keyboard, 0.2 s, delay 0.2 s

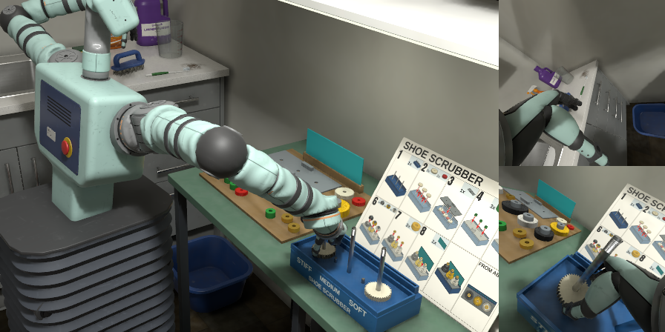R 195 794 1158, -18 96 22, 78 0 62, 31, tips 13 9 105, 13 67 105, 5 38 53. L -382 519 1923, 0 100 0, -19 0 -98, 81, tips 13 10 103, 18 -89 104, 3 -90 105. Base. Camera 862, 1 45 89, 100 -2 0

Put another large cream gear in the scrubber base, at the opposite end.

R> z4 thumb 1 -2 0 index 1 2 0
